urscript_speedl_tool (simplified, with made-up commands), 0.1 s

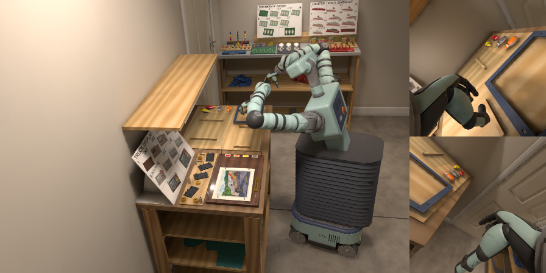R 350 975 2141, 0 100 0, -89 0 46, 61, tips 13 -11 103, 13 89 104, 5 37 62. L 153 1000 1814, -2 100 0, 98 1 -21, 12, tips 14 -22 91, 14 -57 92, 5 -36 62. Base. Camera 1085, -5 53 85, 100 10 0

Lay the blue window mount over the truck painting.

right: speedl(in_tool([0.009, -0.001, -0.003, 0.00, 0.00, 0.00]), a=5)
right: rq_move(64)
right: set_thumb([0.000, 0.000, 0.000])
right: set_index([0.000, 0.000, 0.000])
right: set_middle([0.000, 0.000, 0.000])
left: speedl(in_tool([-0.009, -0.001, 0.001, 0.00, 0.00, 0.00]), a=5)
left: rq_move(216)
left: set_thumb([0.000, 0.000, 0.000])
left: set_index([0.000, 0.000, 0.000])
left: set_middle([0.000, 0.000, 0.000])
set_base([0.000, 0.005, 0.00])
